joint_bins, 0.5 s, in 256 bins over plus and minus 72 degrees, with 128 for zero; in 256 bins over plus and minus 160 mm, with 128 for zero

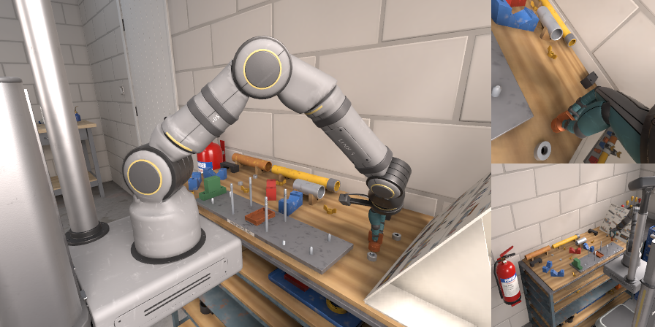R joints 53 42 13 96 48 34 -102, 473 -251 49, 1 0 -100, 95 32 1, 1, tips 13 31 104, 18 45 105, 4 44 105. Torso joints 575. Base. Camera -132 -468 411, 63 72 -28, 74 -67 -4

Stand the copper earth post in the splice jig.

127 122 126 128 126 132 133 0 128 128 128 128 128 128 128 127 128 128 128 128 128
